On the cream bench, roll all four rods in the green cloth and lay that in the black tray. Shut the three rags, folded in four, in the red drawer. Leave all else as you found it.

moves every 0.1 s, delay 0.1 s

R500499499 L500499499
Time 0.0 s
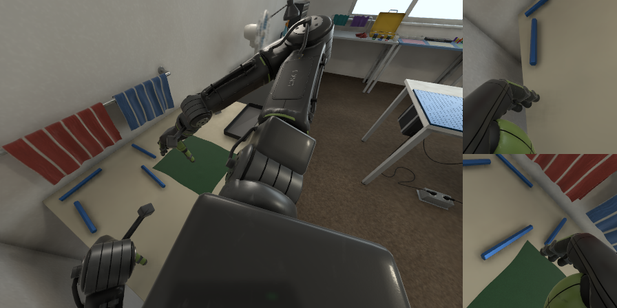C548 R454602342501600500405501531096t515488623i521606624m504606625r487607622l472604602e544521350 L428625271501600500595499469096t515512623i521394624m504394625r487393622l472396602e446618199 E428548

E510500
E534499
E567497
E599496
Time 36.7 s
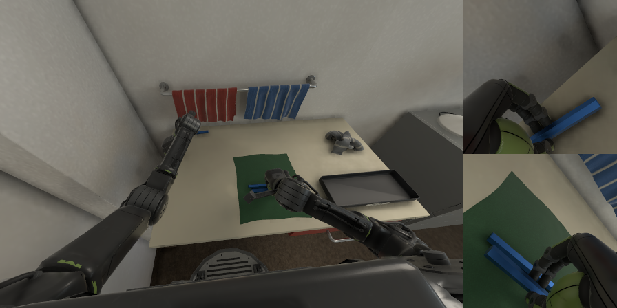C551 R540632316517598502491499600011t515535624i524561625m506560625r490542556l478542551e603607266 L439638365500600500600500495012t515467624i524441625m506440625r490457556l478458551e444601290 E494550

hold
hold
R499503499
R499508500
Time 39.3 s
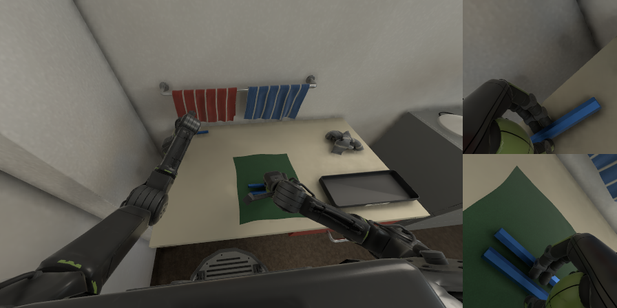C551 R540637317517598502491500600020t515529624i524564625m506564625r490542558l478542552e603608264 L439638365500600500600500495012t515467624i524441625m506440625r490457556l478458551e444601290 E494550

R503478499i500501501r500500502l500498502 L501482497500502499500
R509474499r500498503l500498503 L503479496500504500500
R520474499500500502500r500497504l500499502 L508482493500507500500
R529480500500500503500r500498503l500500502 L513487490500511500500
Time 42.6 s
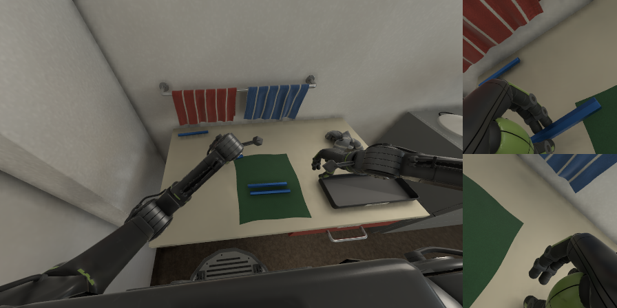C551 R584618328502600500490500600021t515529624i524565626m506565626r490540566l479539560e632534254 L498627347500600500529501404012t515467624i524441625m507441625r490457556l478458551e446608283 E494550

R518496500 L536501480500507499500e508487512
R518497500501500501500 L535501479500507500500e511487512
R518497500 L535501478500506500500e514487512
R518497500 L535501477500505499500e516486511
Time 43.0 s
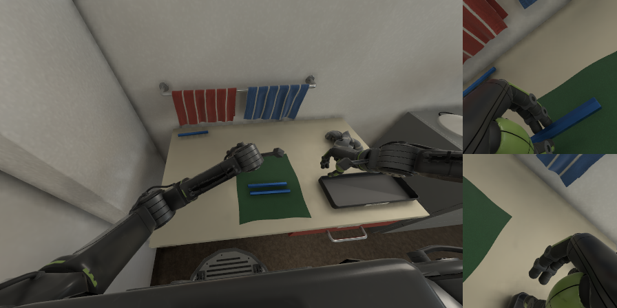C551 R592617329501600500490500600021t515529624i524565626m506565626r490540566l479539560e630525253 L514628339500600500518500402012t515467624i524441625m507441625r490457556l478458551e449603288 E494550

R518497499 L534501477499504499500e519485510
R517497499 L533502477499504500500e521484509
R515497499499500500500 L530502478500503500500e521483509
R513498498 L525501481e519483508
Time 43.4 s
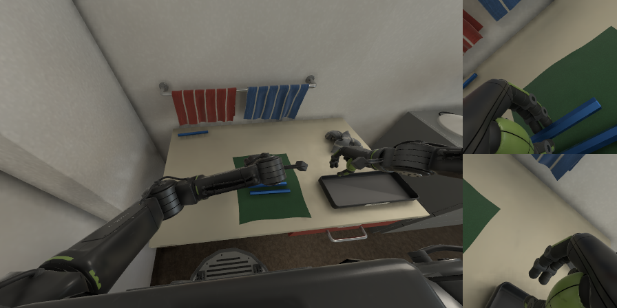C551 R601616329500600501491499600021t515529624i524565626m506565626r490540566l479539560e628519252 L530630329500600500511500401012t515467624i524441625m507441625r490457556l478458551e457596293 E494550

R510498499500500500500 L519500485500501499500e516484507
R506498499 L512500489e512487505
R503498499 L506499494e507493503
hold
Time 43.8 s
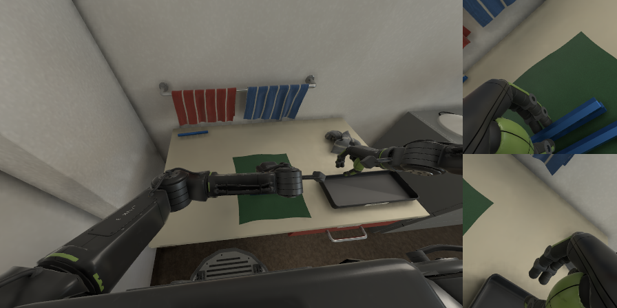C551 R605616329500600500490500600021t515529624i524565626m506565626r490540566l479539560e626515253 L539631322500600500510500400012t515467624i524441625m507441625r490457556l478458551e463590296 E494550

hold
hold
hold
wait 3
L498499498
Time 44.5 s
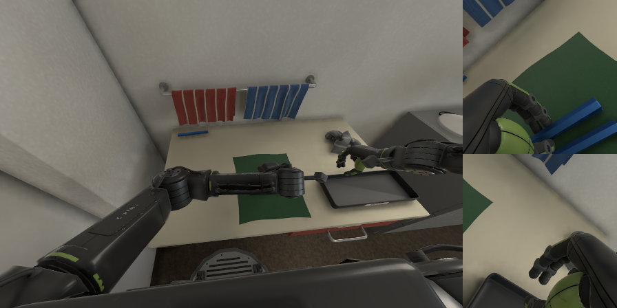C551 R606616329500600500490500600021t515529624i524565626m506565626r490540566l479539560e625514253 L539630322500600500510500400012t515467624i524441625m507441625r490457556l478458551e463589296 E494550

hold
L499498499
hold
L499501499
L499505497500500501500t501487496i498505499m499505498
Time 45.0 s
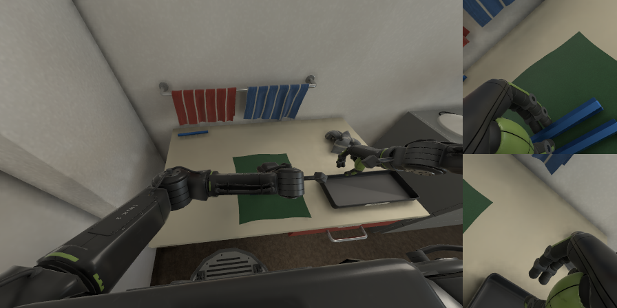C551 R606616329500600500490500600021t515529624i524565626m506565626r490540566l479539560e625514253 L539630322501600500510500400012t515467624i524441625m507441625r490457556l478458551e463589296 E494550

L499508496
L500508496
L499506497
hold
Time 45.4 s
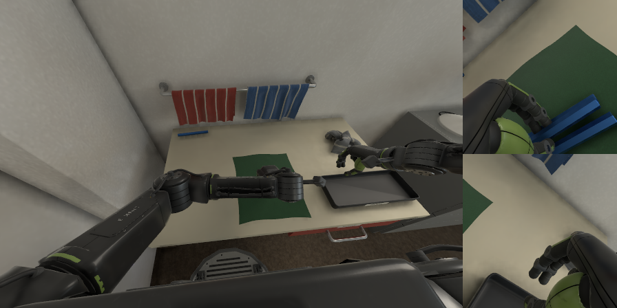C551 R606616329500600500490500600021t515529624i524565626m506565626r490540566l479539560e625514253 L539634321499600500510500400012t515467624i523440626m506441625r490457556l478458551e464591295 E494550

L499500498
hold
R499499499
hold
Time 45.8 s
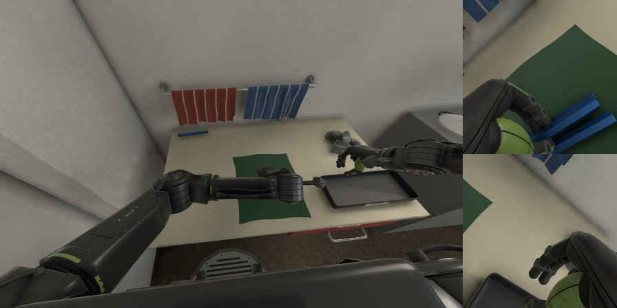C551 R606616329500600500490500600021t515529624i524565626m506565626r490540566l479539560e625514253 L539634321500600500509500400012t515467624i523440626m506441625r490457556l478458551e464591295 E494550

Lt500494498i500503499m500503499
Lt501500500i500501500m500501500
Lt500502500i500498500m500498500
Lt500504500i500495500m500496500
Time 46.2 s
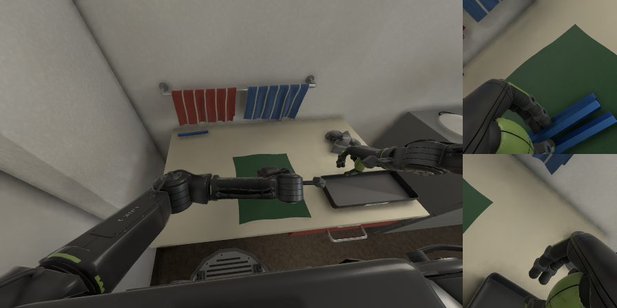C551 R606616329500600500490500600021t515529624i524565626m506565626r490540566l479539560e625514253 L539634321500600500509500400013t515468624i523440626m506440625r490457556l478458551e464591295 E494550

Lt500505500i500492500m500493500r500501502l500501501
Lt500506500i500492500r500503503l501503503
Lt500503500i500493500r500502506l500501504
Li500495500l500501503
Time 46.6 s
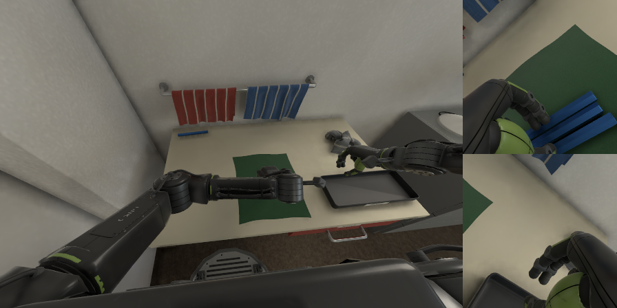C551 R606616329500600500490500600021t515529624i524565626m506565626r490540566l479539560e625514253 L539634321500600500509500400025t515474624i523433625m506434625r490459558l478460553e463591295 E494550

Lt500499500i501497500r500500503l500499504
Li501499500r500500502l501501504
Li501501500r500500502l501501504
Lr500500502
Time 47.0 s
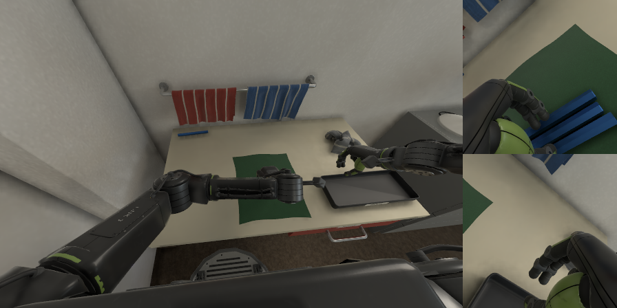C551 R606616329500600500490500600021t515529624i524565626m506565626r490540566l479539560e625514253 L539634321500600500510500400027t515473624i524429625m506433625r490460563l478461558e463591295 E494550

Li500502500r500500502
Li500503500r500500502
hold
Li499503500
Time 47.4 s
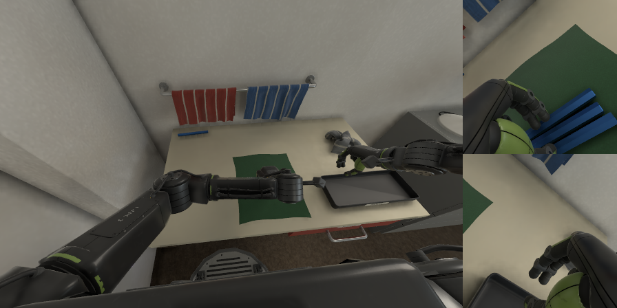C551 R606616329500600500490500600021t515529624i524565626m506565626r490540566l479539560e625514253 L539634321500600500510500400026t515473624i524432625m506433625r490460565l479461559e464591295 E494550

hold
hold
hold
hold
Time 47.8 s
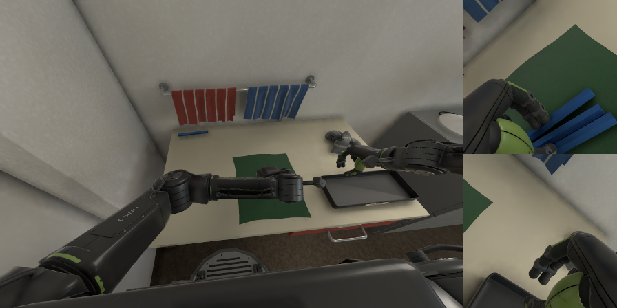C551 R606616329500600500490500600021t515529624i524565626m506565626r490540566l479539560e625514253 L539634321500600500509500400025t515473624i523434625m506433625r490460566l479461559e463591295 E494550

L499494500t500504500i500496500m500496500
L498487501t500515500i500482500m500482500
L495480503t500527500i500471500m500476500
L488477506501500500500t500525500i500475500m500476500e491483512
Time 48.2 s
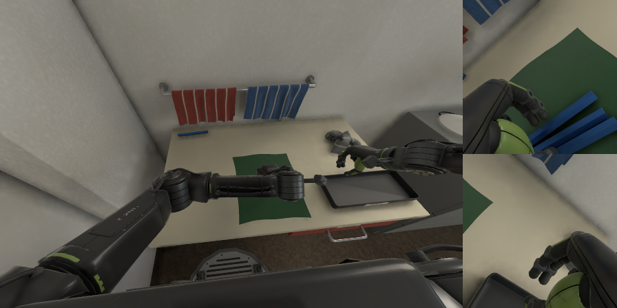C551 R606616329500600500490500600021t515529624i524565626m506565626r490540566l479539560e625514253 L538631321500600500510500400043t515481625i523424626m506423626r490460566l479461559e463590295 E494550

L477481510503500500500e479479516
L466486514504500501500e470486512
L462491514505500501500e465493507
L462493514505500500500
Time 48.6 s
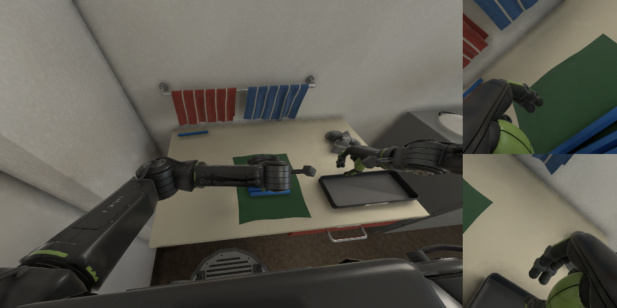C551 R606616329500600500490500600021t515529624i524565626m506565626r490540566l479539560e625515253 L527624326499600505509505401083t515502624i523404626m506405626r490460566l479461559e455584300 E494550

L462495514505500500500
L461496515505500501500
L461496515505500501500
L462497515505500500500e464493497
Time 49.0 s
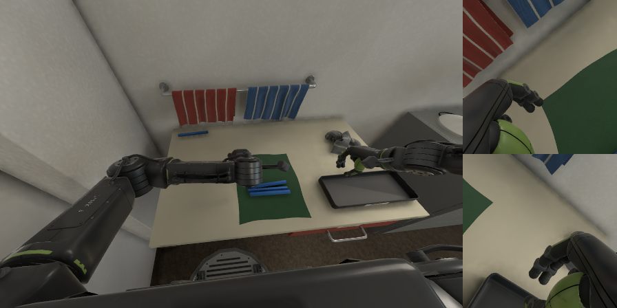C551 R606616329500600500490500600021t515529624i524565626m506565626r490540566l479539560e626515253 L511623333498599512509512401084t515503624i523404626m506404626r490460566l479461559e438583301 E494550

L462498516505500500500e465492496
L462499516505500501500e466495493
L462499517505500501500e468500489
L463499518505500501500
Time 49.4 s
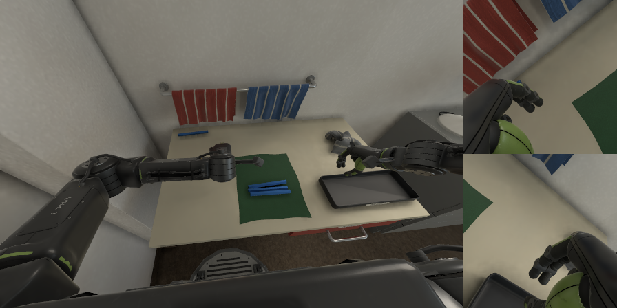C551 R606616329500600500490500600021t515529624i524565626m506565626r490540566l479539560e626514253 L495622341498598520509520402084t515503624i523404626m506404626r490460566l479461559e422580299 E494550

L464500518505499501500
L464500518505499500500
L464501519505499500500
L463502520505498501500e477494488
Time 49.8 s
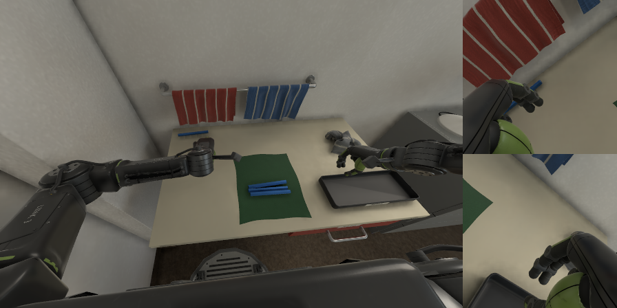C551 R606616329500600500490500600021t515529624i524565626m506565626r490540566l479539560e626514253 L479622350497596527510527404084t515503624i523404626m506404626r490460566l479461559e409579293 E494550

L464503520505498501500e479494488
L465503520505498500500e481496488
L469504517504498500500e485498489
L472503515504499501500e488498491
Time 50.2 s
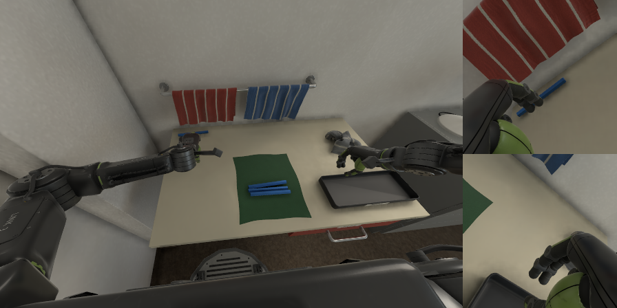C551 R606616329500600500490500600021t515529624i524565626m506565626r490540566l479539560e626515253 L464624359495594533512533407084t515503624i523404626m506404626r490460566l479461559e400577288 E494550

L479502512504499500500e492498494
L486502508e495500496
L493500504
hold
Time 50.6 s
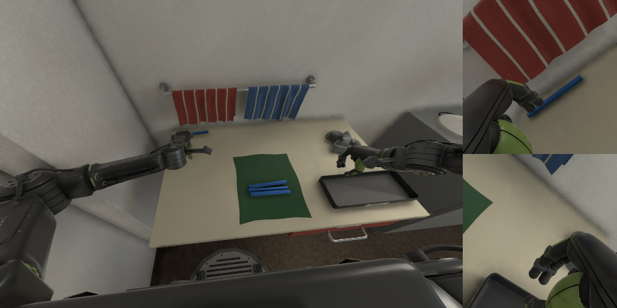C551 R606616329500600500490500600021t515529624i524565626m506565626r490540566l479539560e626514253 L456625365495593537513537408084t515503624i523404626m506404626r490460566l479461559e396576285 E494550

L499499499
hold
Lt505500501i497502501m498494500r500502500l501501501
Lt504506499i497500500r499500503l501500502
Lt504509498i498499500m498494499l500500502
Lt504511497i500497499m499494499r499500503l499500502
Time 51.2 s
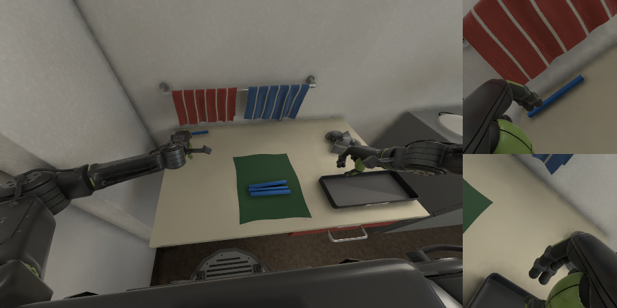C551 R606616329500600500490500600021t515529624i524565626m506565626r490540566l479539560e626514253 L456625365495593537513537408087t518504625i521405626m505400626r490461566l479462560e396576284 E494550

Li500498500m500494499r499500503l500500502
Lt503505499m500496500r499500503l500500502
Lt503504499m500497500r499499503l500500503
Lt502505499i500498500r499499503
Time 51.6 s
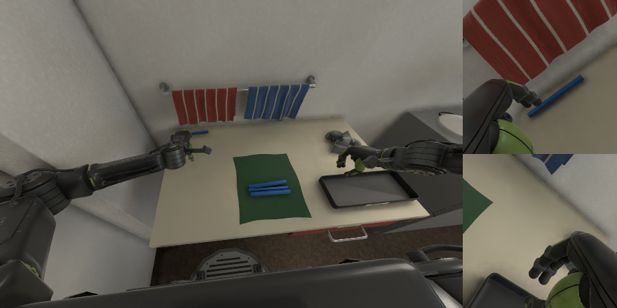C551 R606616329500600500490500600021t515529624i524565626m506565626r490540566l479539560e626514253 L456625365495593537513537408096t522515622i521402626m504393625r489460570l479462563e396576284 E494550

Lt502507497m500498500r499499503l500500503
Lt502507497i500497500m500498500r500499503
Lt504506497i500497499r500499503l500499503
Li500496499r500499503l500499503
